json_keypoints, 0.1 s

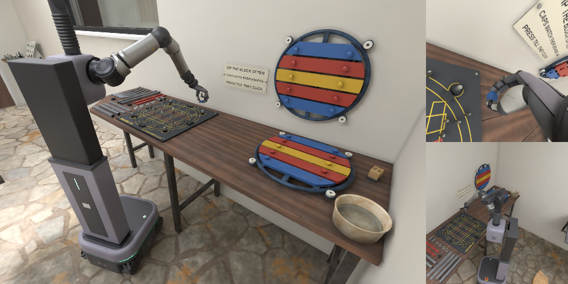R 512 -434 127, 0 0 -100, 44 -90 0, 14, tips 12 25 104, 19 51 105, 4 52 105, -8 36 46. Base. Camera -721 -876 594, 82 25 -51, 29 -96 0
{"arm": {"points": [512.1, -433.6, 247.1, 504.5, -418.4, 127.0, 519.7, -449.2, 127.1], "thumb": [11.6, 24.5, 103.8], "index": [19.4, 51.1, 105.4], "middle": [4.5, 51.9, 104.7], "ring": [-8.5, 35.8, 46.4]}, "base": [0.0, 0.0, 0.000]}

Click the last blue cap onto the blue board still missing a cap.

{"arm": {"points": [512.1, -433.1, 247.4, 507.6, -424.3, 127.4, 516.6, -442.4, 127.4], "thumb": [13.2, 36.8, 100.4], "index": [18.2, 43.9, 103.1], "middle": [4.6, 46.5, 102.5], "ring": [-8.4, 35.8, 46.3]}, "base": [-36.4, -54.5, -0.017]}
